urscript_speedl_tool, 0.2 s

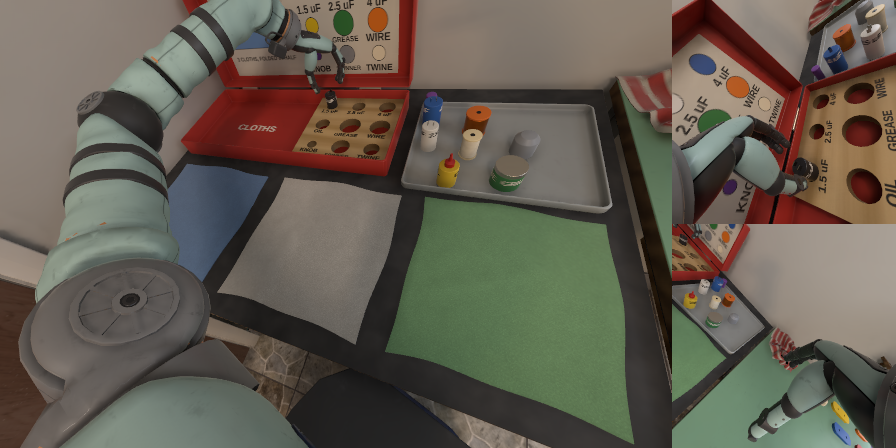R 354 113 51, 0 100 0, 34 0 94, 81, tips 13 -10 103, 18 89 104, 3 90 105. L -81 306 574, 0 100 0, -88 0 -47, 43, tips 12 -12 105, 17 -67 106, 3 -68 106. Base. Head 38 42. Camera 386, -17 83 54, 98 20 0

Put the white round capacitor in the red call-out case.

speedl(in_tool([0.000, 0.000, 0.000, 0.00, 0.00, 0.00]), a=5) # right
rq_move(0) # right
set_thumb([0.000, 0.000, 0.000]) # right
set_index([0.000, 0.000, 0.000]) # right
set_middle([0.000, 0.000, 0.000]) # right
speedl(in_tool([0.068, -0.025, -0.091, 0.00, 0.00, 0.00]), a=5) # left
rq_move(117) # left
set_thumb([0.000, 0.000, 0.000]) # left
set_index([0.000, 0.000, 0.000]) # left
set_middle([0.000, 0.000, 0.000]) # left
set_base([0.000, 0.000, 0.00])
set_head([0.00, 0.00])
